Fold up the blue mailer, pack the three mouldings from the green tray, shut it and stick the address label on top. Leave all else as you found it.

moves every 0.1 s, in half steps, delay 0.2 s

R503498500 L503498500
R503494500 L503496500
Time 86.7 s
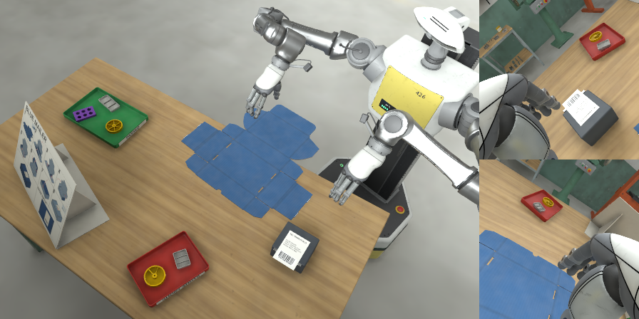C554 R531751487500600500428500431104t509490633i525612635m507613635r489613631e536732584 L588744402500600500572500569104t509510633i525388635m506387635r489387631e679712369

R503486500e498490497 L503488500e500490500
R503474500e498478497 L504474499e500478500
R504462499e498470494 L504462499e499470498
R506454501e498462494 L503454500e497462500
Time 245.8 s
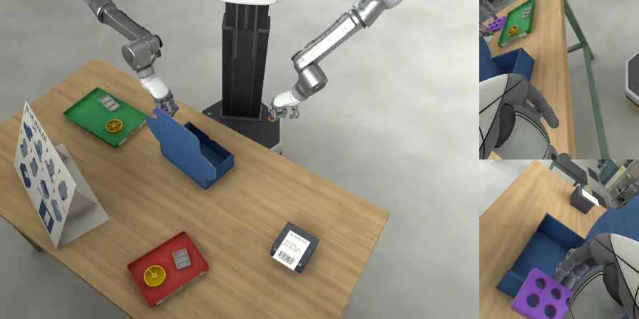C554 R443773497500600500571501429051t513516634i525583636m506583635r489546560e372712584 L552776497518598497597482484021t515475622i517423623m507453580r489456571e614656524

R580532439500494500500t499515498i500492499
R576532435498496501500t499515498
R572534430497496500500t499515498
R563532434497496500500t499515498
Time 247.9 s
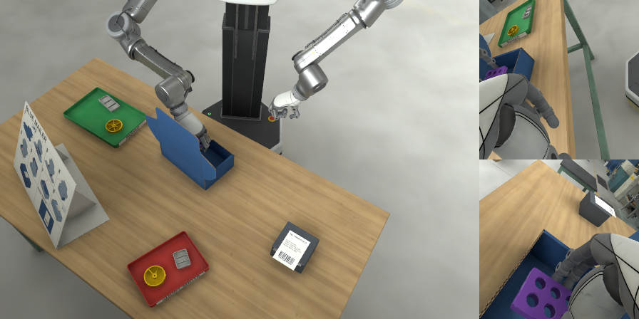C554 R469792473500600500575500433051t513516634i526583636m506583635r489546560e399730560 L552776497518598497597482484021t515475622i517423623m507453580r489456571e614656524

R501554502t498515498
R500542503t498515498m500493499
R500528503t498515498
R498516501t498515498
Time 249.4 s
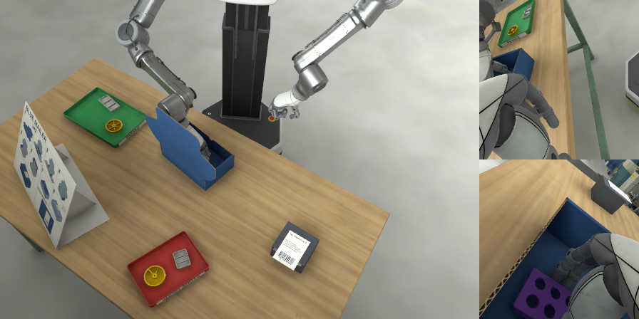C554 R469809473500600500575500433055t512513634i526584636m507585635r489546560e404736561 L552776497518598497597482484021t515475622i517423623m507453580r489456571e614656524

Ri500508500m500507500r500498505
Rt499496500i499508500m500506500r500497507
Rt500499500m500504500r500498508
R501476502r500499506
R501434502t500503500i499500500m499500500r500500504
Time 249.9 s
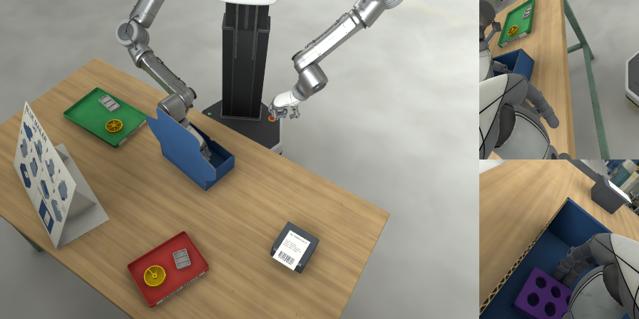C554 R469809473500600500575500433065t512510634i526591636m507591635r489544566e404736561 L552776497518598497597482484021t515475622i517423623m507453580r489456571e614656524

R498404504t500501500i500501500m499500500
R494396512t499496500i500505500m500504500e464452489
R483410531502506499500t498489500i501509500m500510500
R464434555502512499500t498488500i500510500m501511500
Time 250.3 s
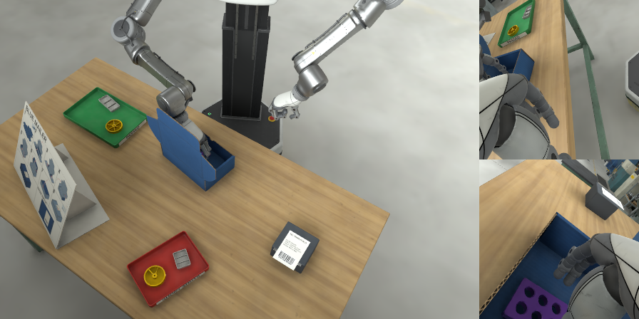C554 R469794473500600499575500433065t512511634i525593636m506592635r489544571e397729560 L552776497518598497597482484021t515475622i517423623m507453580r489456571e614656524

R450454573501516502500i500506500m500508500
R441464578501520502500
R435470577502524499500
R430476573502526499500
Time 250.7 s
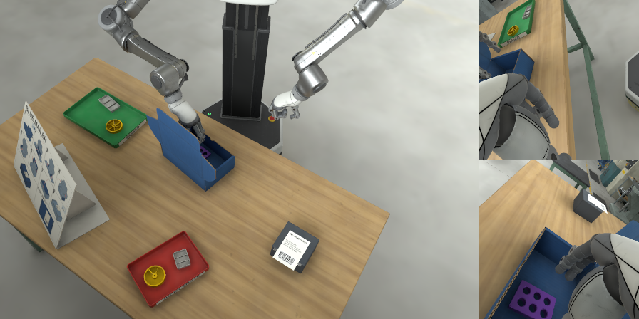C554 R460781485499600499568500426088t510499634i525603636m507603635r489544571e384725573 L552776497518598497597482484021t515475622i517423623m507453580r489456571e614656524

R424480568503530500500
R419486562501534502500
R414490555500538500500
R408496550500542500500
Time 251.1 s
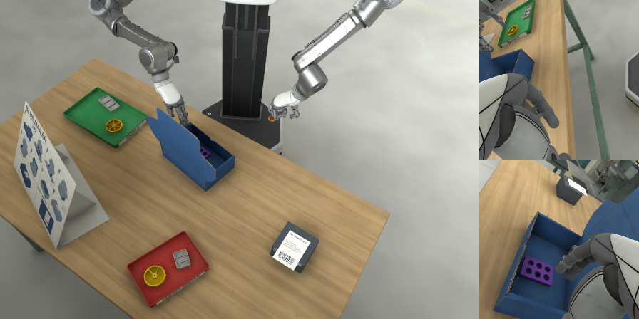C554 R444775500500600500550500414089t510498634i525603636m507604635r489544571e373722592 L552776497518598497597482484021t515475622i517423623m507453580r489456571e614656524

R404504543501546502500
R404510535501548502500
R403516528501550502500
R402524519501554502500
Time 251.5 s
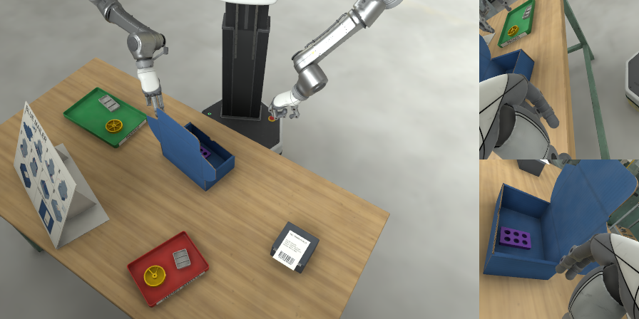C554 R424775510500600500520500402089t510498634i525603636m507604635r489544571e368720610 L552776497518598497597482484021t515475622i517423623m507453580r489456571e614656524

R403530511500556500500
R404536505501558502500
R408544497500560503500e525544506
R414552490500560503500
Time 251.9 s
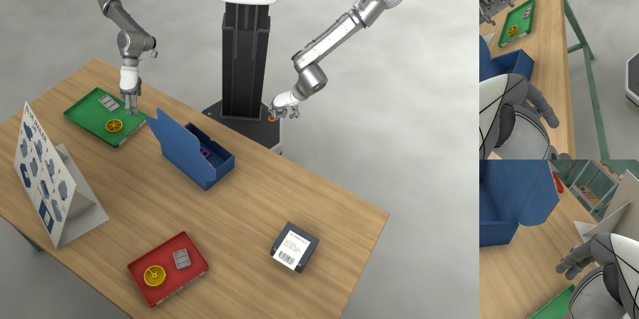C554 R403781513501600500480500402089t510498634i525603636m507604635r489544571e370724619 L552776497518598497597482484021t515475622i517423623m507453580r489456571e614656524

R419558483500560503500
R425562477500560503500
R447550480500546503500
R478526491501522502500
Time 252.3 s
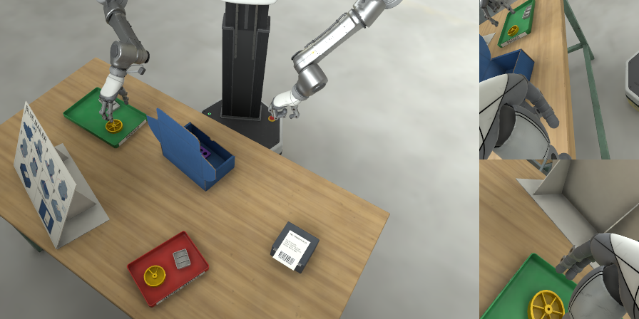C554 R384792510501600500439500421089t510498634i525603636m507604635r489544571e378736616 L552776497518598497597482484021t515475622i517423623m507453580r489456571e614656524

hold
hold
hold
hold
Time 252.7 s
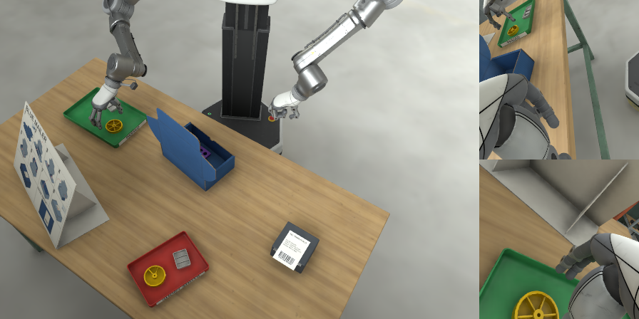C554 R379797508500600500428501431089t510498634i525603636m507604635r489544571e380739614 L552776497518598497597482484021t515475622i517423623m507453580r489456571e614656524

hold
hold
hold
R502526503498502501500
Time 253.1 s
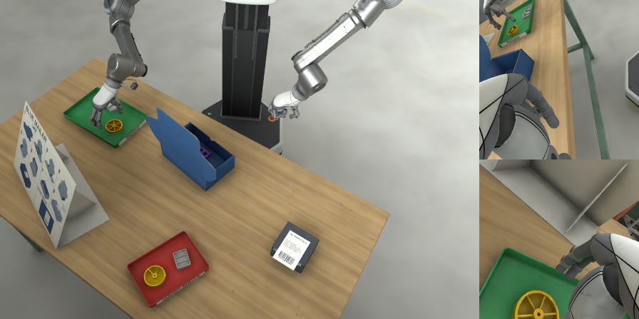C554 R379798508500600500428500431089t510498634i525603636m507604635r489544571e380739614 L552776497518598497597482484021t515475622i517423623m507453580r489456571e614656524

R504552505
R505552504e518520494
R503536500
R501518502
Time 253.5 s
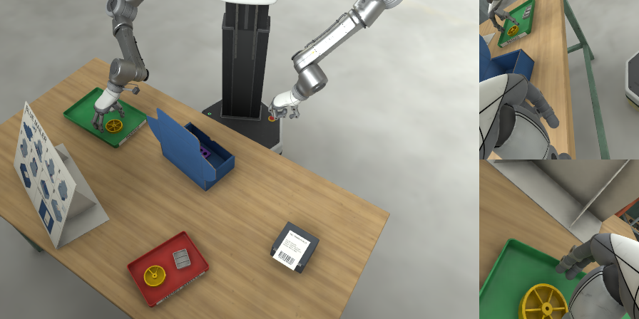C554 R380806508500600500427500431089t510498634i525603636m507604635r489544571e383743614 L552776497518598497597482484021t515475622i517423623m507453580r489456571e614656524

hold
hold
Ri500499500m500498501
Rt501503500i500496500m500495500
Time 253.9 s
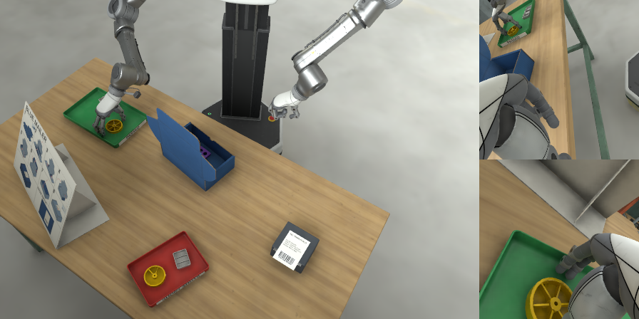C554 R380809508500600500427500431089t510498634i525603636m507604635r489544571e384744614 L552776497518598497597482484021t515475622i517423623m507453580r489456571e614656524

hold
Ri500496500m500495500
Rt501503500i500496500m500495500
Rt501503500i500496500m500495500
Ri500496500m500495500
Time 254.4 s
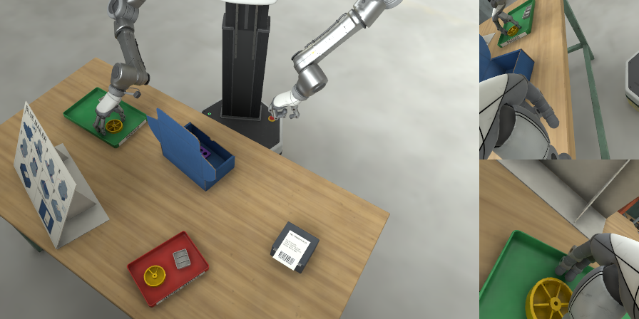C554 R380809508500600500427499431082t511502634i525599636m507600635r489544571e384744614 L552776497518598497597482484021t515475622i517423623m507453580r489456571e614656524

Rt501503500i500496500m500495500
Rt501503500i500496500m500495500
Rt501503500i500496500m500495500
Rt501503500i500496500m500495500
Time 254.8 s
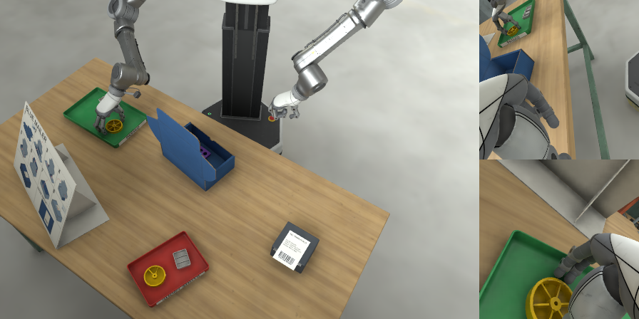C554 R380809508500600500427500431073t511505634i525594636m507594635r489544571e384744614 L552776497518598497597482484021t515475622i517423623m507453580r489456571e614656524

Rt501504500i500496500m500495500
Ri500495500m500495500
Rt501504500i500495500m500495500
Rt500499500i500495500m500501500
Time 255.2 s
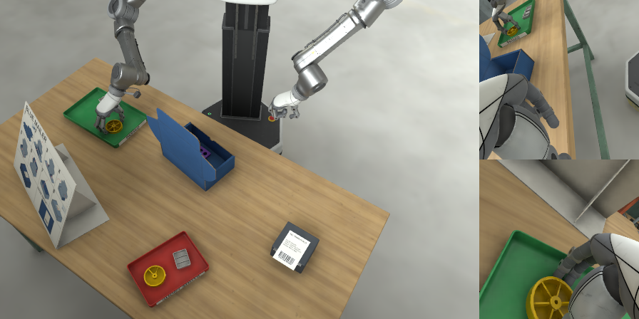C554 R380809508500600500427500431064t512509634i525590636m507589635r489544571e384744614 L552776497518598497597482484021t515475622i517423623m507453580r489456571e614656524

Rt500502500i500499500m500499500
Rt500508500i500498500m500497500r500500499
Rt501515499i500495499m500494499r500500497
Rt501516499i500494499m500493499
Rt501516498i499492499m500492498r500500497
Rt501515499i499491500m500491499r500500497
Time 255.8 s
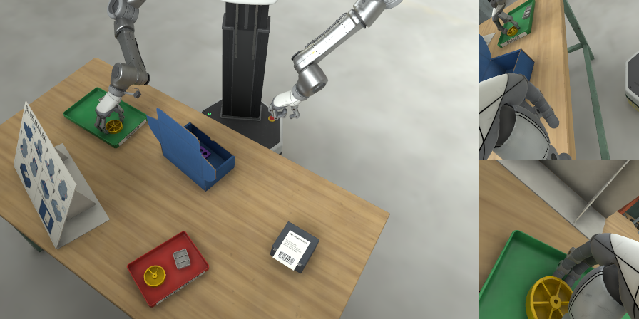C554 R380809508500600500427500431060t512511634i526587635m507587635r489544568e384744614 L552776497518598497597482484021t515475622i517423623m507453580r489456571e614656524

Rt501515499r500500497
Rt501515499r500501497
R501494502t501516499i499492499r500501497
R501470502t501516499m500492498r500501497
R507444502t501516499r500501497
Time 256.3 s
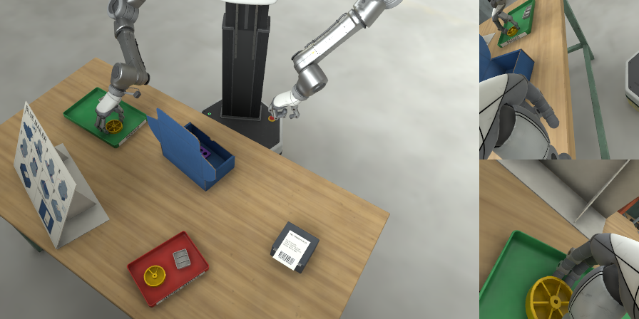C554 R380808508500600500427500431060t512511634i526587636m507586636r489544564e384743614 L552776497518598497597482484021t515475622i517423623m507453580r489456571e614656524

R526432508t501516499
R550434510t501516498r500501498e492490493
R576444510t501516499r500501499e503502485
R593454510t501516499e516516478
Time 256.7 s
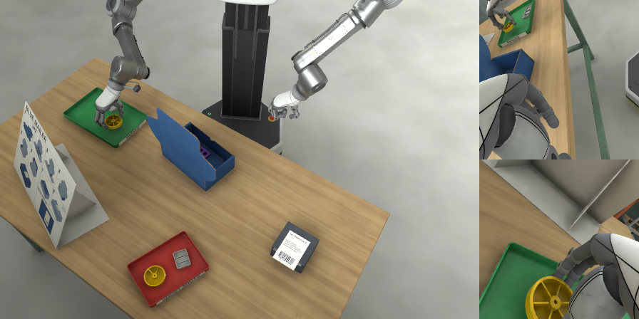C554 R383797509500600499427499431060t512510634i526587635m507586635r489546561e381741614 L552776497518598497597482484021t515475622i517423623m507453580r489456571e614656524

R602462505500498500500t501516499
R606466500t501516499
R608470493502498499500t501517499
R607476489t501517499e546530438
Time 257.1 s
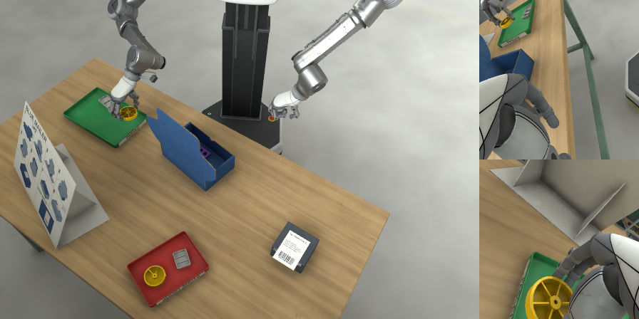C554 R403788511499600499428499431060t512510634i526586635m507586635r489546560e387746609 L552776497518598497597482484021t515475622i517423623m507453580r489456571e614656524

R607480479502498499500t501517499e551526431
R604482471500496500500t501516499e560526427
R601486464t501516499e565522423
R597490456502498499500t501516499e568516421
